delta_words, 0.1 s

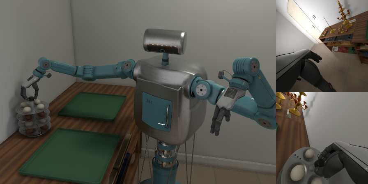R -622 614 1360, 0 100 0, -85 0 -52, 26, tips 15 25 124, 22 65 125, 4 66 126. L 307 439 778, 0 100 0, 65 0 76, 96, tips 15 12 123, 21 -106 124, 4 -106 125. Base. Camera 841, 1 38 92, 100 -2 0

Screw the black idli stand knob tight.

R left 1 down 1 near 1 cw 27 close 18t501512497i499491498m500496498 L right 0 B500500500
